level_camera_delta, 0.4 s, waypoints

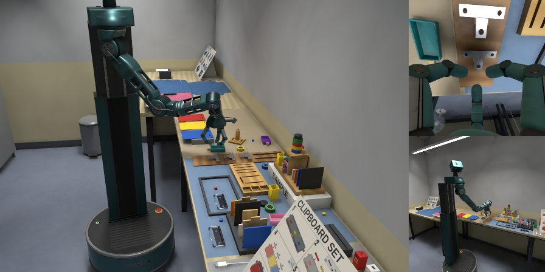R 59 686 1470, -3 99 -10, -32 -10 -94, 32, tips 0 -25 137, 21 12 136, -21 12 136. Base. Camera 1569, 0 40 92, 100 -1 0

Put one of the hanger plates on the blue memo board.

R500499501500500500501t500500500i500500500m500501500 B545502550
